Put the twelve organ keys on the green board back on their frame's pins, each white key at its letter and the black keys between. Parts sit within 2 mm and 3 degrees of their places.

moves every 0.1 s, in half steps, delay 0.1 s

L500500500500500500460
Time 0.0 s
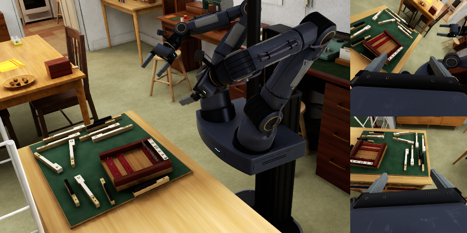C528 R460655635432559456440491580110e577605666 L503629522441554560550466580110e602591529

L494504500500500500460
L484510497498502499460
L466520494496506501500
L447532490493508502460
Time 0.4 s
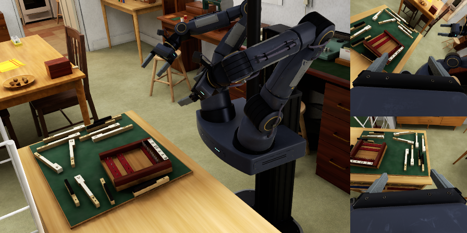C528 R461655635432559456440491580110e577605666 L500630521442555560551466579096e601591528

L426546488493510502460
L414556487491510502460
L408560485489510501460
L408558485489512503500
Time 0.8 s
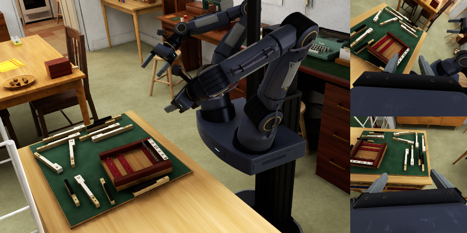C528 R460655635432559456440491580110e577605666 L485641519446558561557471577044e586588520

L408558485491512503500
L408558485491512503500
L409558483491510503500
L409556483490510505500
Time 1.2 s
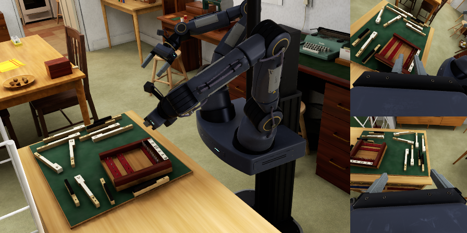C528 R460655635432559456440491580110e577605666 L465653516451561562565478573026e563589511

L406558485490512505500
L406558485488512505500
L411558484490510505500
L411556484490510505500
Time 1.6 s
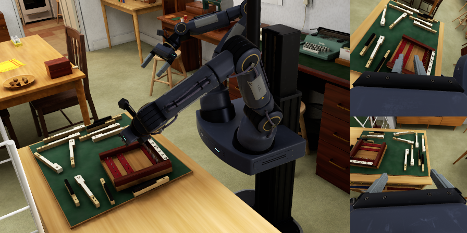C528 R460655635432559456440491580110e577605666 L445666512454564562572485568026e541596504

L411556484490510505500
L406558485490510505500
L408558485490510505500
L411556484490510505500
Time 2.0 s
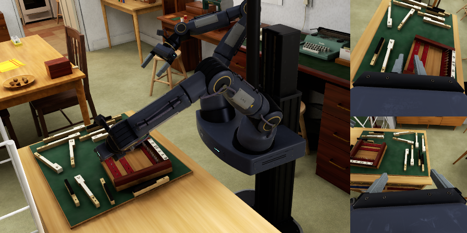C528 R460655635432559456440491580110e577605666 L425678509457567561577492563026e521610501

L415552485490510505500
L425548486493508504500
L443536489494506505500
L465524492
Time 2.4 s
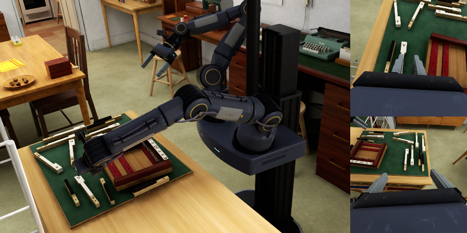C528 R460655635432559456440491580110e577605666 L408690506460569560582498557026e504630501

L482512497497502503500
hold
L500498500
hold
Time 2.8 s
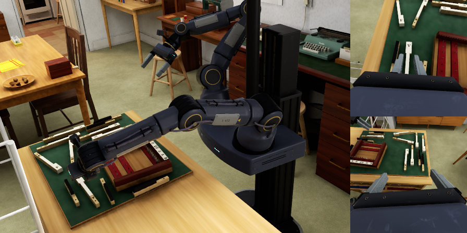C528 R460655635432559456440491580110e577605666 L405692506460570559583500556026e499639502

hold
L502508501
L502522499500498500500
L503540497
L506550495
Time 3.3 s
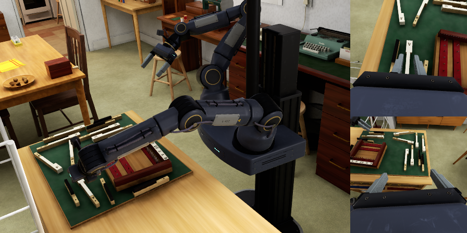C528 R460655635432559456440491580110e577605666 L404696505459570559582500557026e499640502

L503554497
L502548499
L502536501
L504522501
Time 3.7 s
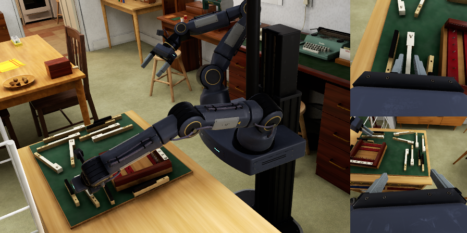C528 R460655635432559456440491580110e577605666 L405706505459570559582500557026e498644500

L502510501
hold
hold
L502498501500500500474
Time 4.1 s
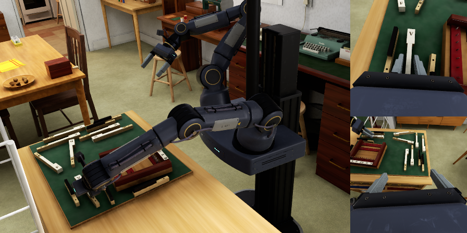C528 R460655635432559456440491580110e577605666 L405709505459570559582500557026e498646500

hold
hold
hold
hold
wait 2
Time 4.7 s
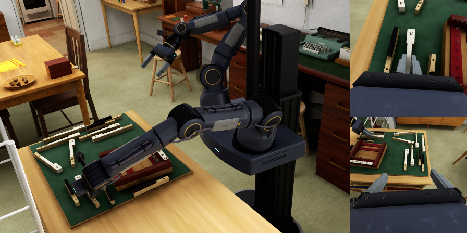C528 R460655635432559456440491580110e577605666 L405709505459570559582500557011e498646500

hold
hold
hold
L504498501
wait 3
L502480501
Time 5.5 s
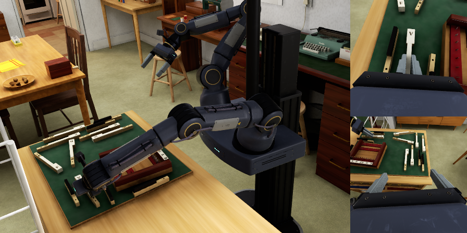C528 R460655635432559456440491580110e577605666 L405709505459570559582500557011e498646500

L504458501
L506436502500496500500
L511424505500490500500
L518426510500484500500
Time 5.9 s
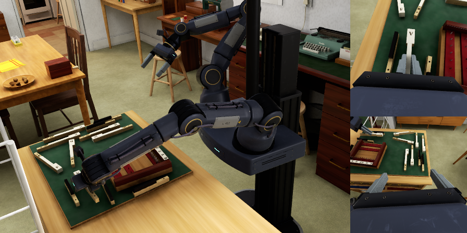C528 R460655635432559456440491580110e577605666 L405701505459570559582500558011e499641500

L528440512500476500500
L535464517502468501500
L540488518500464500500
L542498519500462500500
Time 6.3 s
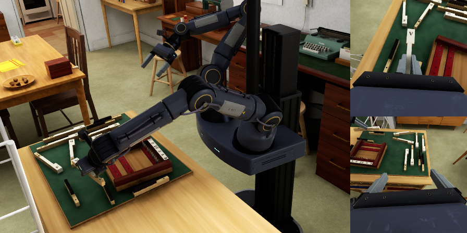C528 R460655635432559456440491580110e577605666 L410689507449569551571500571011e509621502

L542500519500462500500
L542500519500462500500
L542500519501462498500
L542498519501462498500
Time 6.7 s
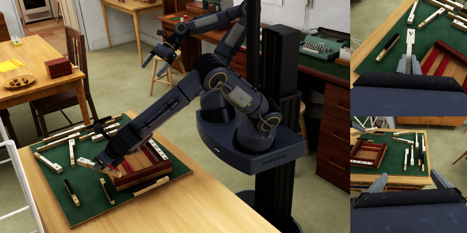C528 R460655635432559456440491580110e577605666 L419689511437569535548500588011e520607506

L542498519500462500500
L542498519500460500500
L540498518500460500500
L542498519500460500500
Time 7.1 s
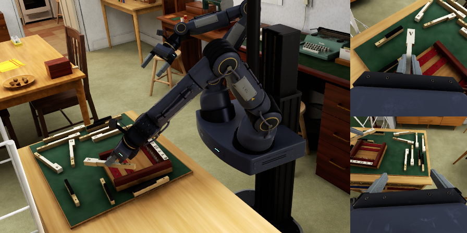C528 R460655635432559456440491580110e576605666 L427689515430569516522499598011e529599511

L542500519498462499500
L540500518498462499500
L540500520500462500500e512480545
L540500518500460500500
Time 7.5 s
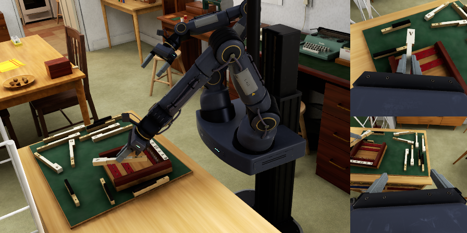C528 R460655635432559456440491580110e577605666 L436689519428569495493500600011e533593520

L541500516500462500500
L539506516500466500500
L531512514500470500500
L522514511500478500500
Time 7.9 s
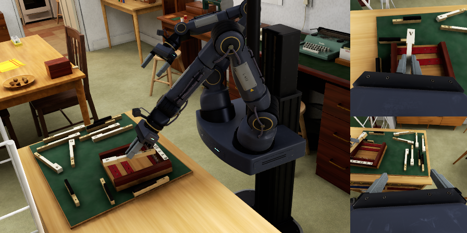C528 R460655635432559456440491580110e577605666 L444690523432569476466500594011e535590527

L514514508500486500500
hold
hold
hold
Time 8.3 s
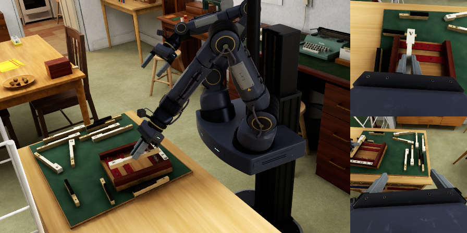C528 R460655635432559456440491580110e577605666 L447692524435569468456500590011e532591530

hold
hold
L501500498
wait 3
L500502500501500498500
L498506499
L498510499501500498500
